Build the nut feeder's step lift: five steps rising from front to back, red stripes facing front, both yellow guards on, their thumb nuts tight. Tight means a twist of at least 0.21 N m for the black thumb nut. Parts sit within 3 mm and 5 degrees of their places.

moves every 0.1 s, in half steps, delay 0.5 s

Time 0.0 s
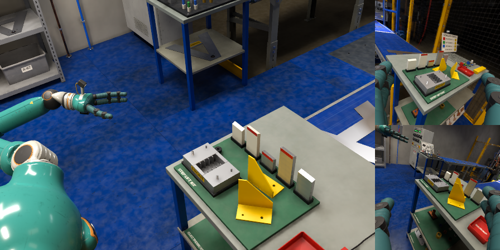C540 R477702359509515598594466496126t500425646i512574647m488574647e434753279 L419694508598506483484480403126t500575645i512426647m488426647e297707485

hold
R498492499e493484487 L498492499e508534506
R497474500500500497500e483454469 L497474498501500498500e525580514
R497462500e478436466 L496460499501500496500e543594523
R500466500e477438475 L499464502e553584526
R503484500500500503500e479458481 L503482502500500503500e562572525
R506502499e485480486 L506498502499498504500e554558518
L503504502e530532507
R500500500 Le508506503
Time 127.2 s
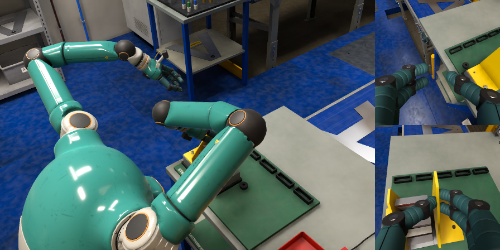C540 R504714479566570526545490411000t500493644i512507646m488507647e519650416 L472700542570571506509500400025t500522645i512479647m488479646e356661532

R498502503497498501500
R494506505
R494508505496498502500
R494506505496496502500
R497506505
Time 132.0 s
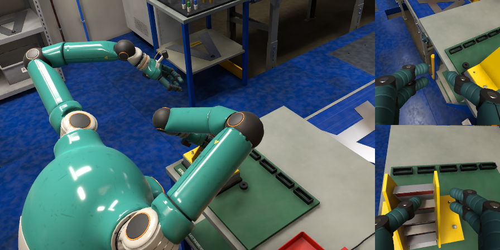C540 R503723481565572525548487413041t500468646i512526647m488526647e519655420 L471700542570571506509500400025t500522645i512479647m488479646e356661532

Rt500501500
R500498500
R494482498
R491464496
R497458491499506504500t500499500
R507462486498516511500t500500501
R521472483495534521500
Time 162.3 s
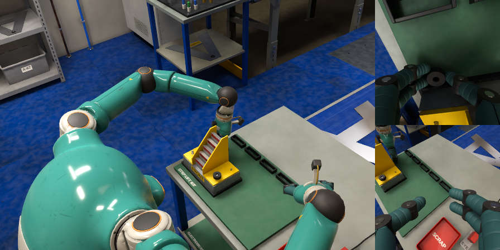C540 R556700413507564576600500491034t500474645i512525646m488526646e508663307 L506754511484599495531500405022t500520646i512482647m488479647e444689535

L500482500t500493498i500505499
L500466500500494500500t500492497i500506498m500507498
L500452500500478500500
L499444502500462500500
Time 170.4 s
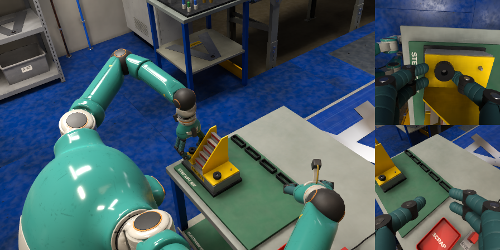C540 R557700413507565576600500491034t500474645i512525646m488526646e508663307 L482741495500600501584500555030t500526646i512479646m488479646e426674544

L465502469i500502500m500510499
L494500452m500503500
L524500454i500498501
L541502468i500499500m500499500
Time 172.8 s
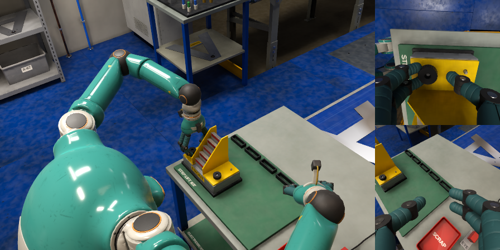C540 R556700412507564576600500491034t500474645i512525646m488526646e508663307 L484741501500600500584501555034t500522645i512472648m488470648e423675544

L546500500t500490498i500499500m500499500
L531500533t500495499
L506500552t500499500i500501500
L481502550i500509499
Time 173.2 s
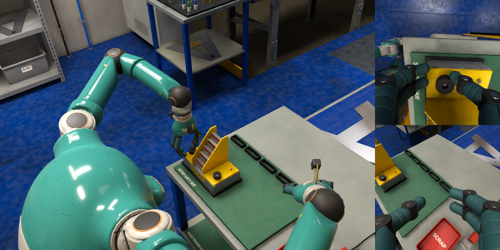C540 R556700413507565576600500491034t500474645i512525646m488526646e508663307 L478741499500600502583499556032t500529647i512480646m488480646e420674545

L459502532t500501500i500514498
L455504506i500511498m500510498
L467502470i500502499m500510498
L494500452i500499500m500503499
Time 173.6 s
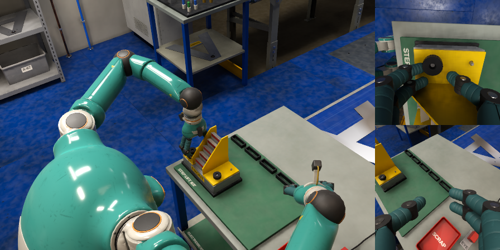C540 R556700412507564576600500491034t500474645i512525646m488526646e508663307 L486741497499600500584500555030t500522645i512471648m488479647e427675543

L524498454m500500501
L541500468t500493499i500498501m500499501e550500483
L546500500t500490498e535500488
L532500534t500495499i500499500e503500499
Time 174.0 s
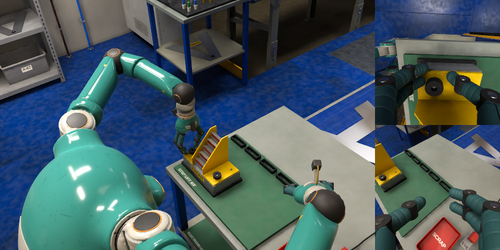C540 R556700413507564576600500491034t500474645i512525646m488526646e508663307 L479742503500600500584500555027t500522645i512480646m488476647e418674546

L506502552t500499500
L481502550t500501500i500509498
L459502532i500514497m500502499
L459504521i500511498m500510498
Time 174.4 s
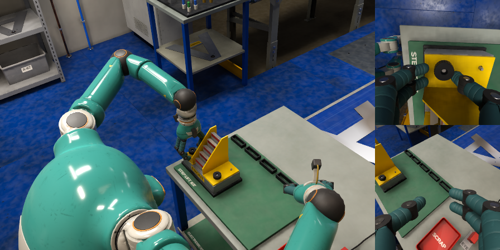C540 R557700413507565576600500491034t500474645i512525646m488526646e508663307 L482742495500600501584500555029t500526646i512479646m488479647e426675543

Li500502500m500510497
L496500499m500503499
Li500498501m500499500
hold
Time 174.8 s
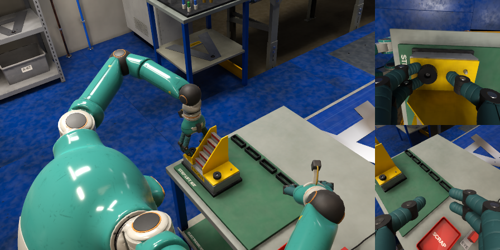C540 R556700412507564576600500491034t500474645i512525646m488526646e508663307 L484741501500600500584501555034t500522645i512472648m488470648e423674544

L493500486
L486500464
L498500453
L524500454t500499500
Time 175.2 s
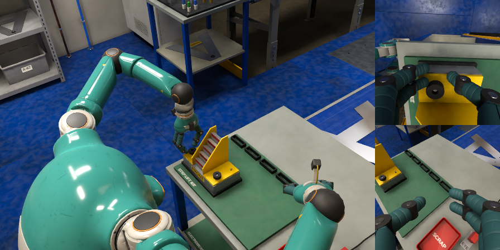C540 R556700413507564576600500491034t500474645i512525646m488526646e508663307 L479742504500600500584500555025t500522645i512480646m488480646e417674546

L541502468t500493499
L546500500t500489498
L532500534t500495499
L507500553t500499500
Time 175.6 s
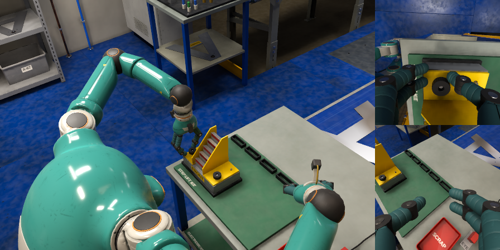C540 R556700413507564576600500491034t500474645i512525646m488526646e508663307 L477742501500600501584499555028t500524645i512479647m488478646e418674546

L481502550i500509498
L460502531t500501500i500514497m500503500e449488514
L456502504t500501500i500510497m500511498
L465502469i500502499m500510498
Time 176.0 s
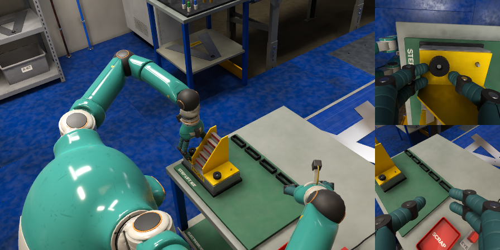C540 R557700412507564576600500491034t500474645i512525646m488526646e508663307 L485742496500600501584500555028t500523646i512478647m488478646e427675543

L491502453i500499500m500503499
L524500454i500498501
L544502467t500493499m500499501
L548502501t500489498
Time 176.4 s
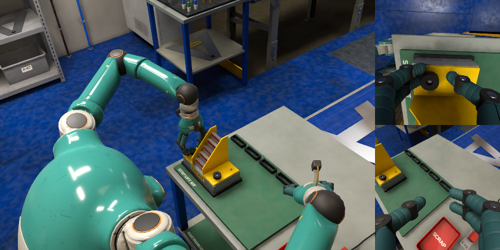C540 R556700412507564576600500491034t500474645i512525646m488526646e508663307 L481741503500600500584500555030t500522645i512477647m488471648e420674545

L531500533t500495499
L506500552t500499500
L481500550i500509499
L459502532t500501500i500514497m500502499
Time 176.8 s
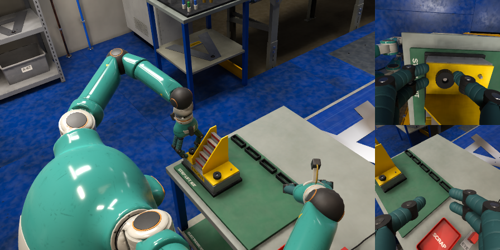C540 R556700413507565576600500491034t500474645i512525646m488526646e508663307 L480742497501600501583499555034t500531647i512480646m488480646e423674544

L455504506t500501500i500511498m500510498
L467502470i500502500m500510498e493490500
L494500452m500503499
L524498454i500498501
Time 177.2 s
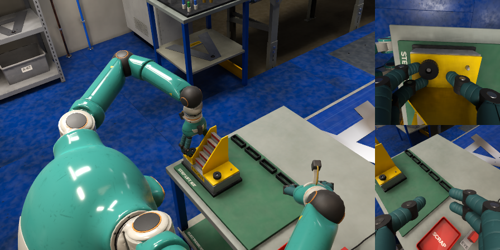C540 R556700412507564576600500491034t500474645i512525646m488526646e508663307 L485742500499600500584501555032t500521645i512467648m488477647e425675544

L541502468t500493498i500498500m500499500
L546500500t500490498
L532500534
L507500553t500499500
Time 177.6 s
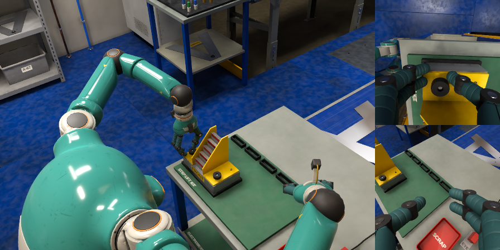C540 R556700413507564576600500491034t500474645i512525646m488526646e508663307 L477742501500600501584499555026t500523646i512481646m488479647e418674546

L481502550i500510498
L459502532t500501500i500516497m500501500
L452502511i500515497
L462502474i500504499m500509498
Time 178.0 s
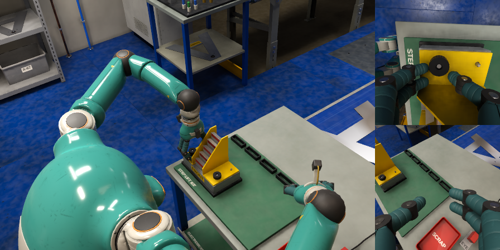C540 R557700412507564576600500491034t500474645i512525646m488526646e508663307 L485742496500600501584500555028t500523645i512477647m488479646e427675543

L493500454i500499500m500503499e524494493
L526500452i500497501m500501500
L544500467t500494499
L547500498t500490498
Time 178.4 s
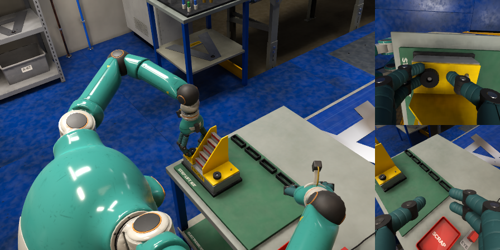C540 R557700412507564576600500491034t500474645i512525646m488526646e508663307 L482742502500600500583500555031t500522645i512477647m488471648e420675545

L531500533t500495499i500499500
L506500552t500499500
L481502550i500509498
L459502532i500515498m500501500
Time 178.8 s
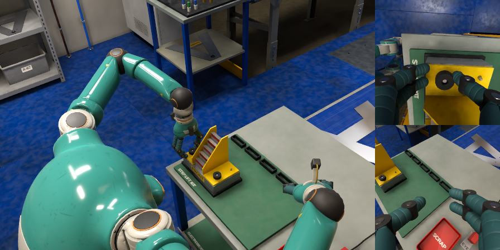C540 R556700413507565576600500491034t500474645i512525646m488526646e508663307 L480742497501600501583499556034t500530647i512480646m488479646e423674544

L445504516t500501500i500516497
L458502484i500508498m500506498
L492500456i500500499m500503499
L527498453i500497501m500501500e549498485
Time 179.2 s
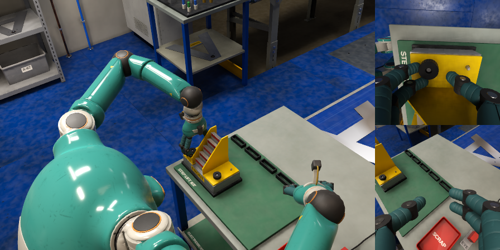C540 R556700412507564576600500491034t500474645i512525646m488526646e508663307 L485742500500600500584501555032t500521645i512467648m488478647e425675544

L546500464t500494499e552500485
L547500498t500490498e534504489
L531500533t500496499e503504499
L506500552e474498509
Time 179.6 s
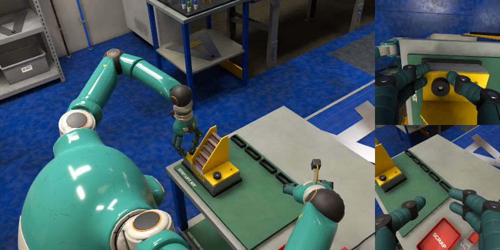C540 R556700413507565576600500491034t500474645i512525646m488526646e508663307 L477742501500600500583499555026t500523645i512482646m488478647e418675546

L481502550t500501501i500510498
L459502532i500515497
L457502521504492501500t500501500i500515496
L482502498500482500500i500505499m500508498
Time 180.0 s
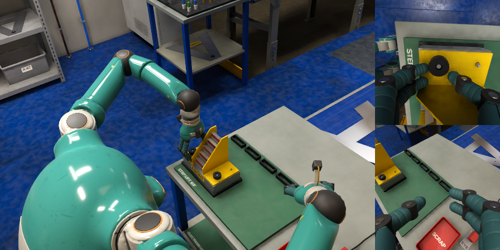C540 R557700412507565576600500491034t500474645i512525646m488526646e508663307 L485742496499600501584500555028t500523645i512477647m488479647e427675543

L505502482500476500500i500499501
L517500478500474500500i500497501m500501499
L515500486500472500500
L505500496500472500500
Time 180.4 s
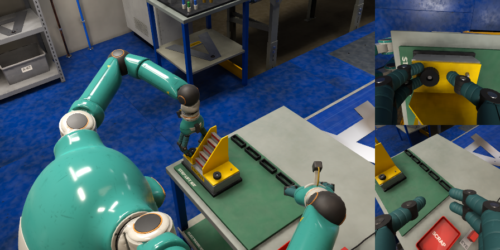C540 R557700412507564576600500491034t500474645i512525646m488526646e508663307 L482742502500600500583500555031t500522646i512476647m488472648e421675545

L499500502500480500500
hold
hold
Lt500496500i500505500m500499500
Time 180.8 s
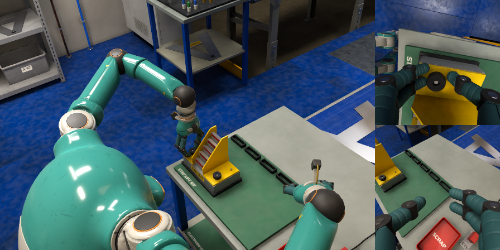C540 R557700412507564576600500491034t500474645i512525646m488526646e508663307 L481742500500600501573499568027t500523645i512480646m488478647e422675545

hold
Lt500496500i500505500
Lt500496500i500499500
Lt500495498i500505498m500503499
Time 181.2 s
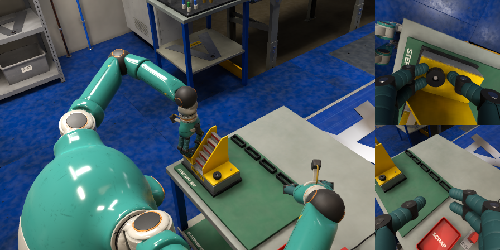C540 R556700413507564576600500491034t500474645i512525646m488526646e508663307 L482742500500600501563499578027t500523645i512479646m488478646e423675545

Lt500488495i500511496m500509497
Lt500487494i500513495m500511497
Lt500486494i500513495m500511497
Lt500484493i500515495m500512497
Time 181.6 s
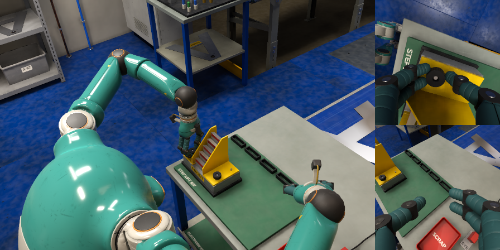C540 R556700413507564576600500491034t500474645i512525646m488526646e508663307 L482742500500600501563499578022t500518645i512481647m488478646e423675545

Lt500481491i500517494m500514495
L501500498500502500500i500516494
L501500498500512500500t500478489i500518493m500516494
L501500498500524500500t500475487i500520491m500519493
L501500498500530500500t500472485i500522490m500521492
L501500498500530500500m500520492
L500500500500530500500i500523490
L500498500500528500500
L500498500500520500500
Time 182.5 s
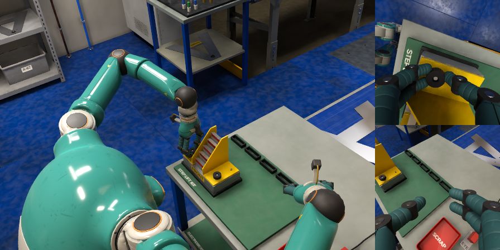C540 R556700413507564576600500491034t500474645i512525646m488526646e508663307 L482742500500600501565499576018t500517644i512484646m488481645e423675545

L500500500500514500500e502492497
L500500500501512498500
L500500500500498500500e499504502
hold
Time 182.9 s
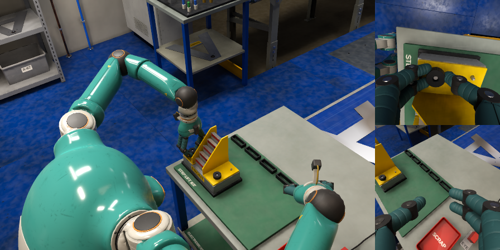C540 R556700413507564576600500491034t500474645i512525646m488526646e508663307 L482742499500600500580500560017t500517644i512483646m488482645e423675545

hold
hold
hold
L500502500t500482492i500517494m500512496
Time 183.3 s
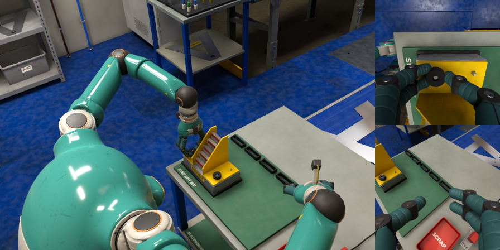C540 R556700413507564576600500491034t500474645i512525646m488526646e508663307 L482742499500600500586500550017t500517644i512483646m488483645e423674544

L502502501t500495498i500504499m500503499
L502502501t500501500i500499500m500499500
Lt500502500i500498500m500498500
Lt500503500i500498500m500497500
L500498500t500506500i500494500m500495500
L498482503t500515501i500484500m500484501
L497464508t500522501i500477500m500477501
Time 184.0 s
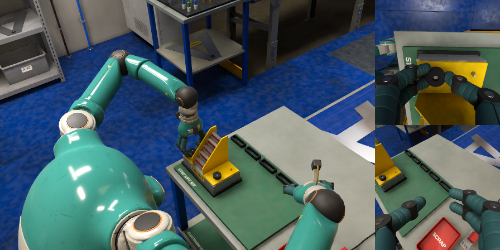C540 R556700412507564576600500491034t500474645i512525646m488526646e508663307 L482742499500600500585500553018t500517644i512482647m488482645e423675545

L496454517503508502500t500518501i500482500m500483501
L493452524507516505500t500511500i500490500m500491500
L492456533513532506500
L491460542518550505500
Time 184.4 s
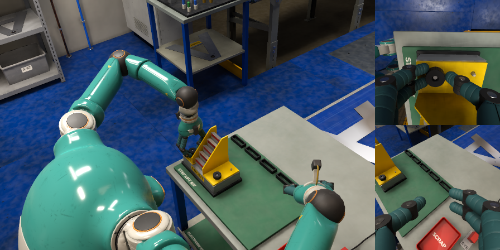C540 R556700413507564576600500491034t500474645i512525646m488526646e508663307 L482742499500600500585500553026t500521645i512479647m488478646e423676545

L492462543523558506500
L492464540524562504500
L491468538526564501500
L490470536527564499500
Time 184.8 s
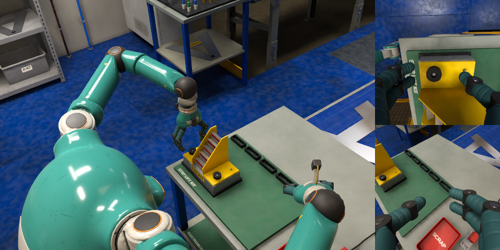C540 R556700413507564576600500491034t500474645i512525646m488526646e508663307 L481733503498600502588501547067t500542646i512458647m488458647e421671544

L489470534527564496500e456482504
L489470534524564492500e435482507
L488470535524566490500
L488468535522566486500
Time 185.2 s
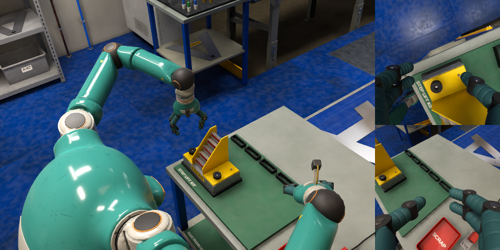C540 R556700413507564576600500491034t500474645i512525646m488526646e508663307 L479725512499598518600500508069t500544646i512457647m488457647e418667544

L487470537520566485500
L487470537518564484500
L487468540515564481500
L486468541512564479500
